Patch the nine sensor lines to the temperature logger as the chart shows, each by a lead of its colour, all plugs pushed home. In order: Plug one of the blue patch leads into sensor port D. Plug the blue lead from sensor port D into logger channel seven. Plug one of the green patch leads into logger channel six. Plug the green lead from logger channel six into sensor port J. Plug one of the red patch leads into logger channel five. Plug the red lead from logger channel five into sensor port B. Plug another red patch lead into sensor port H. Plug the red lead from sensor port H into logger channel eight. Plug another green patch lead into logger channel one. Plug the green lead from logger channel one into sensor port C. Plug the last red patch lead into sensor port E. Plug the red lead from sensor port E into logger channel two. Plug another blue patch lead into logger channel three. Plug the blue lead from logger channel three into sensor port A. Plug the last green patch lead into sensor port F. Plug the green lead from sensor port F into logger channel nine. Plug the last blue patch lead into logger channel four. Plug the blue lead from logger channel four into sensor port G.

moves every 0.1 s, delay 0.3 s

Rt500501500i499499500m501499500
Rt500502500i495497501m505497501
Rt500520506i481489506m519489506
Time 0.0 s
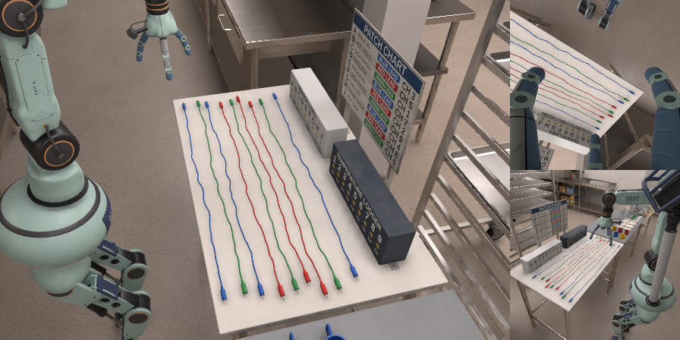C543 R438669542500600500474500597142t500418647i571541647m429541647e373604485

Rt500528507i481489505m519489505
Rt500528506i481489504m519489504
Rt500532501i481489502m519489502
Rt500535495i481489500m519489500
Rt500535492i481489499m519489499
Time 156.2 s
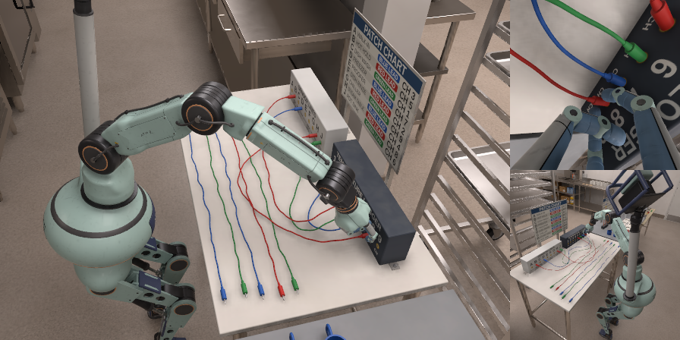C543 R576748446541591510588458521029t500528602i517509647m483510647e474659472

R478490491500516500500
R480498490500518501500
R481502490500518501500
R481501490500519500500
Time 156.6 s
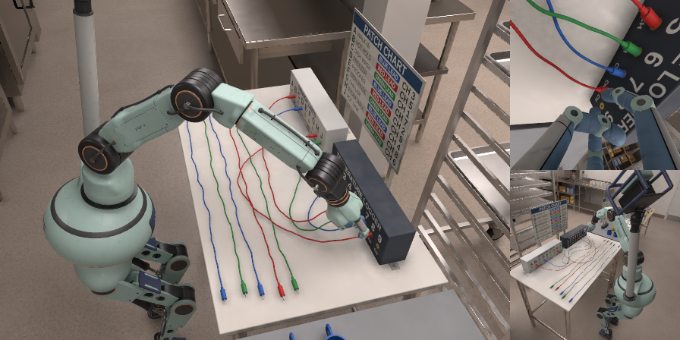C543 R567740443543590503590457507029t500528603i517509647m483510647e466648475

R481501491500519500500
R481502491500518501500
R481502490500519501500
R481502489500519500500
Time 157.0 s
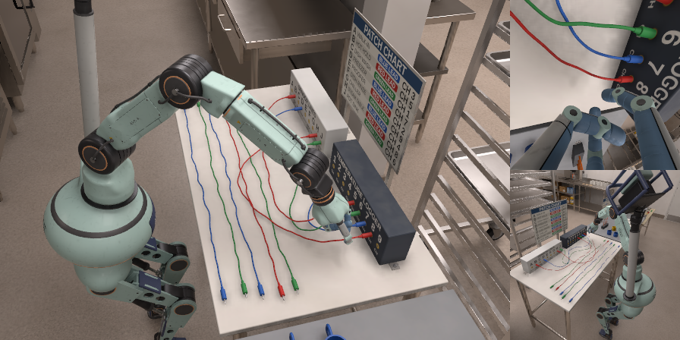C543 R559740439542590491589457482029t500528603i517509647m483510647e462643477

R481502490500519500500
R481502490500519501500
R481502490500519501500
R481502490500519500500
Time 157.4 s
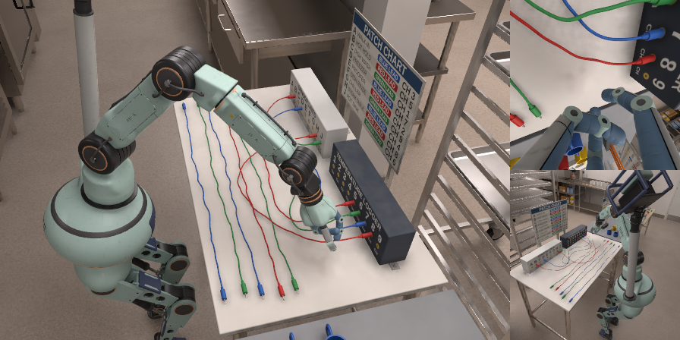C543 R550741434538590480580457458029t500528603i517509647m483510647e458639479

R482502490500519500500
R482501489500519500500
R481502489500519500500
R481502490500519501500
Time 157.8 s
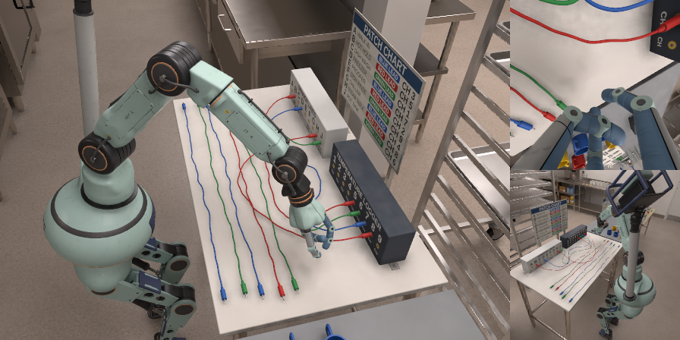C543 R541742429530591471565458437028t500528603i517509647m483510647e456638480

R482502490500519501500
R482505489499519500500
R487514489499517500500
R492523489500514501500
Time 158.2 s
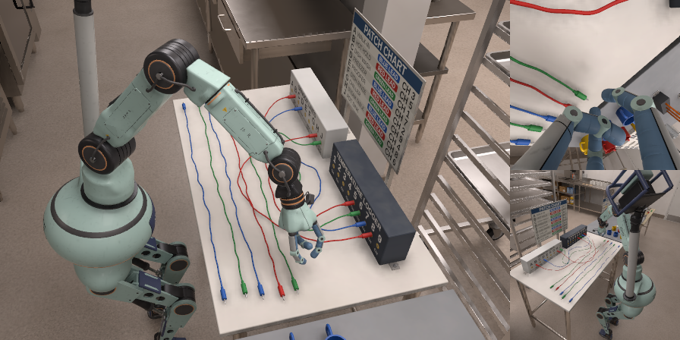C543 R533743424520591463544458420029t500528602i517509647m483510647e455637479

R498523491500509500500
R500518494500505500500
R500510497500502500500
hold
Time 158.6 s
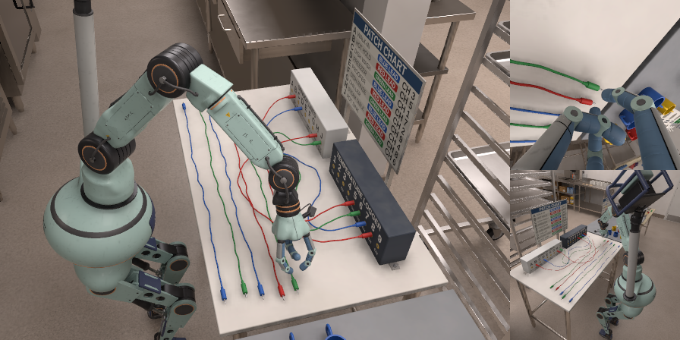C543 R527750419511591459524458413029t500528603i517509647m483510647e459641477

hold
hold
hold
R500503500
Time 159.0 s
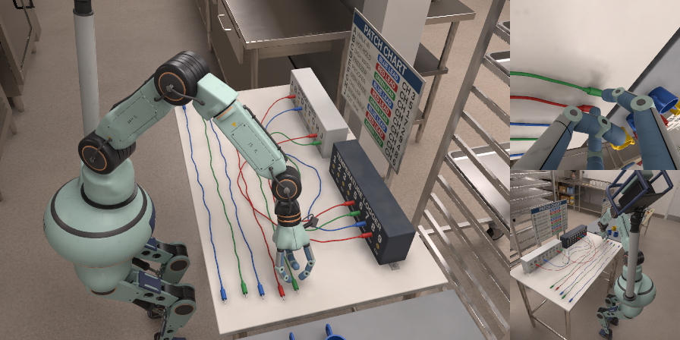C543 R527753418510591459522458412029t500528603i517509647m483510647e461642476

R500505500
R500506501500501500500
R500505501
R500505500
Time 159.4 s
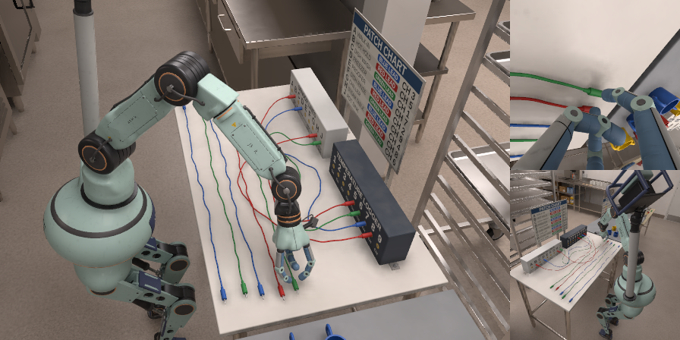C543 R527755418510591459522458412029t500528603i517509647m483510647e461643476

R500505500
R500506500
R500506500
R500505500
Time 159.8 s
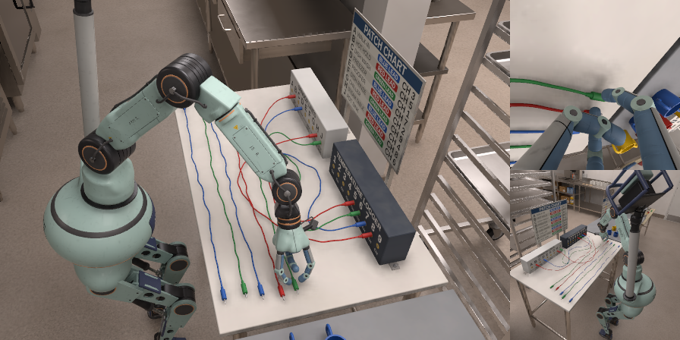C543 R527757418510591459521458412029t500528603i517509647m483510647e462644475

R500504500
R500503500
R500502500
R500502500
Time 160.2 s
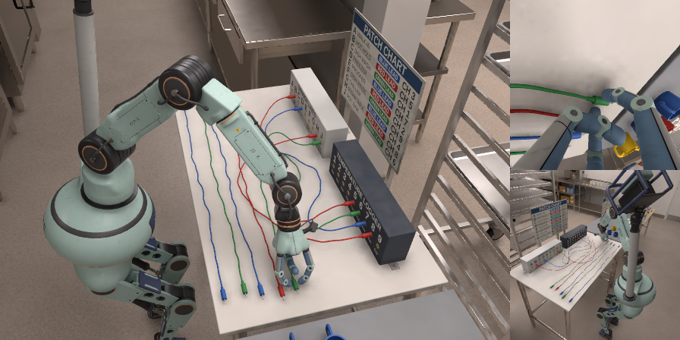C543 R527759418510591459521458412029t500528603i517509647m483510647e463645475

R500502500
R500500500i499500500
hold
Rm500499500
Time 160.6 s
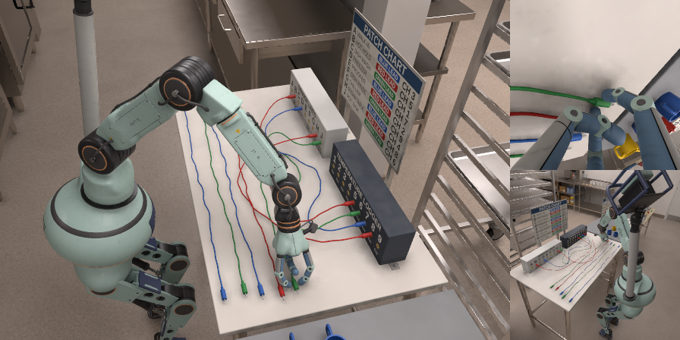C543 R527760418510591459521458412029t500528603i517510647m483510647e464645475

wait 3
Rm500499501
R500499500
hold
R500500500
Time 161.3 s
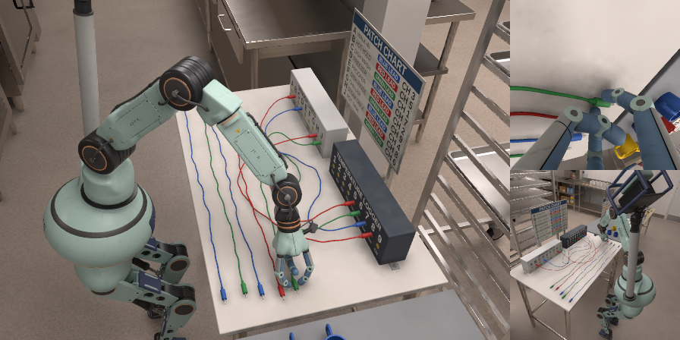C543 R527760418510591459521458412028t500528603i516509646m483510647e464645475

Rm500500499
Rm500501499
Ri492495501m505498499
Ri484491491m516491491
Ri484491491m516491491
Ri484491490m516491490
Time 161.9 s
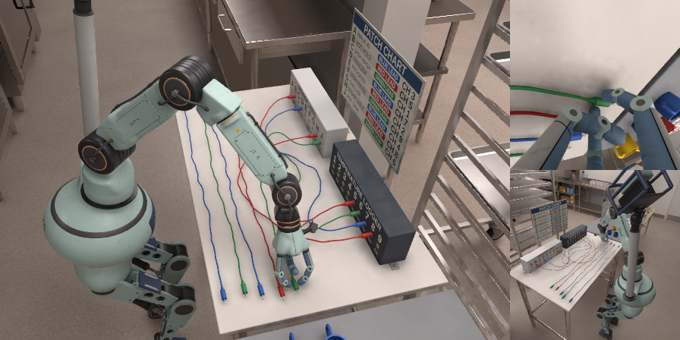C543 R527759418510591459521458412028t500528603i516509647m484509647e463645475

Ri483494489m518495489
Ri481497489m518497490
Rt500500498
Ri482499490
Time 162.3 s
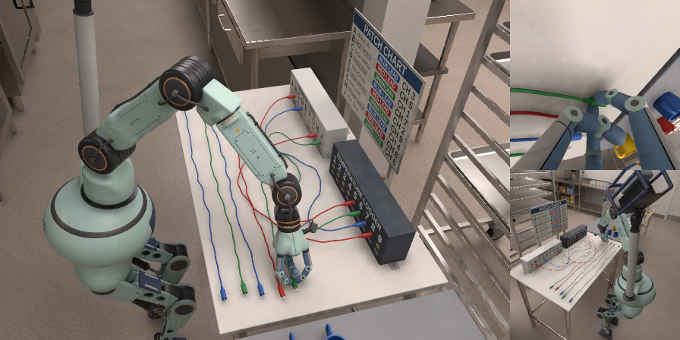C543 R527759418510591459521458412018t500528603i510501644m489502643e463645475

hold
hold
hold
R500491500500498500500
R500481502500495500500
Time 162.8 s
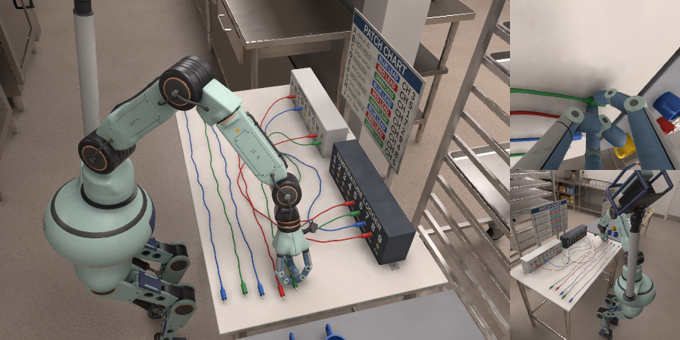C543 R527759418510591459521458412017t500528601i510501644m489502643e463645475

R501475509500492500500
R502473518500488500500
R504482530500485500500
R507492539500482500500
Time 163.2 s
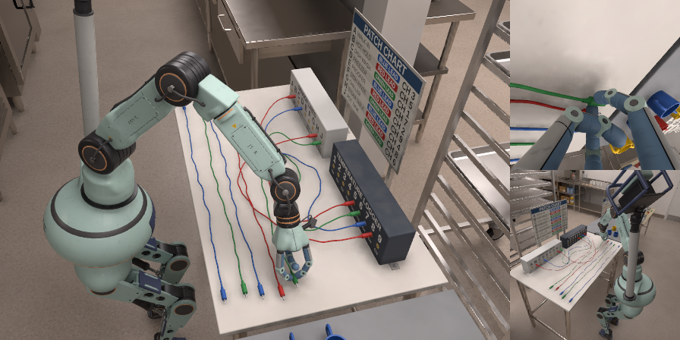C543 R528752420513591459527457414017t500528601i510501644m489502643e460641477

R507496542500482500500
R507497543500482500500
R507497542500482500500
R507496542501481500500
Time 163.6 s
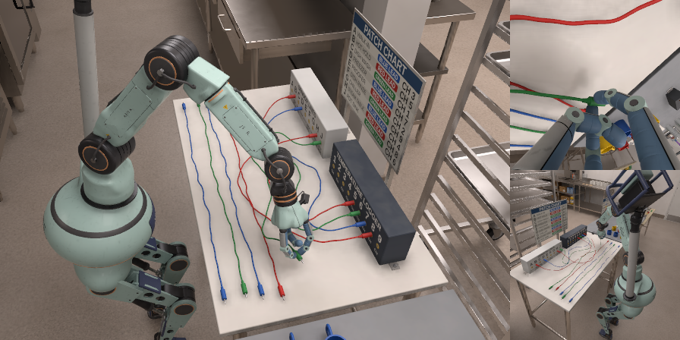C543 R531747436523590464548457424017t500528601i510501644m489502643e454635484

R507496543501481500500
R506497542500482500500
R507497542500482500500
R507496542501482500500
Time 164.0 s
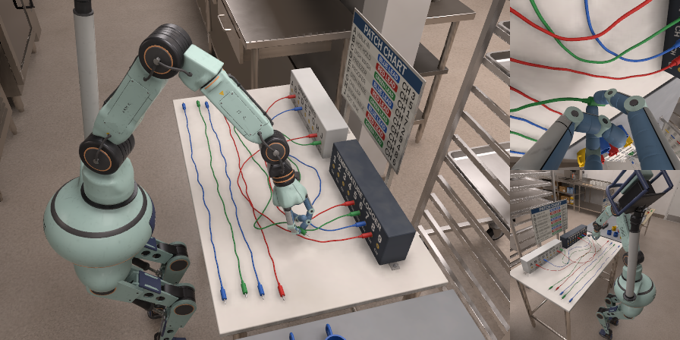C543 R534745455532590471568457440017t500528601i510501643m489502643e450632490

R507496541501482500500
R507496543501481500500
R507496543501481500500
R507497542500481500500
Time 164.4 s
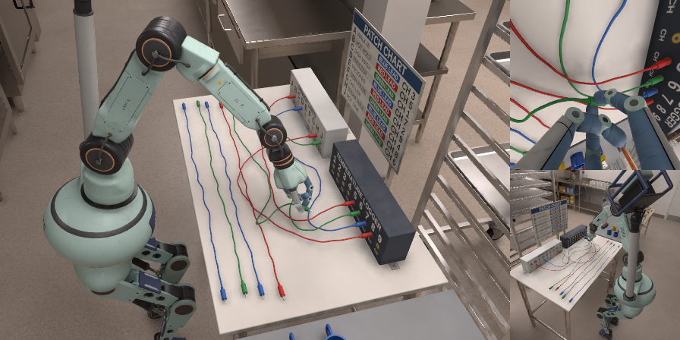C543 R537744474539590481581457461017t500528601i510501643m489502643e448630495

R507497543500481500500
R508496543501482500500
R508496542501482500500
R509499540501482500500
